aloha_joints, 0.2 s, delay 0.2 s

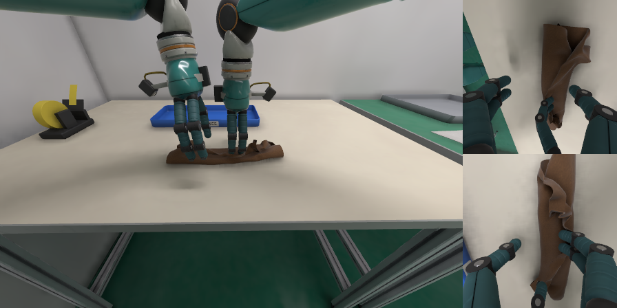R joints 95 27 -82 68 88 -77 -123, 539 -9 29, 1 1 -100, -100 -7 -1, 60, tips 0 -39 146, 12 38 146, -12 38 147. L joints 83 42 -66 87 -89 84 59, 480 61 64, -14 -17 -98, 99 -4 -14, 94, tips 0 57 146, 12 -54 147, -12 -55 147. Torso joints 460. Base. Head 0 34. Camera 195 0 224, 83 0 -56, 0 -100 0
[1.456, 0.729, -1.155, 1.523, -1.560, 1.470, 1.037, 0.75, 0.000, 0.057, 0.146, 0.012, -0.054, 0.147, -0.012, -0.055, 0.147, 1.654, 0.463, -1.440, 1.181, 1.528, -1.344, -2.147, 0.47, 0.000, -0.039, 0.146, 0.012, 0.038, 0.146, -0.012, 0.038, 0.147, 0.460, 0.000, 0.000, 0.000, 0.001, 0.600]

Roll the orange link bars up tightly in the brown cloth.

[1.499, 0.697, -1.168, 1.323, -1.531, 1.540, 0.889, 0.76, 0.000, 0.057, 0.146, 0.012, -0.056, 0.147, -0.012, -0.056, 0.146, 1.653, 0.464, -1.440, 1.182, 1.527, -1.344, -2.147, 0.48, 0.000, -0.039, 0.146, 0.012, 0.038, 0.146, -0.012, 0.038, 0.147, 0.460, 0.000, 0.000, 0.000, 0.002, 0.599]
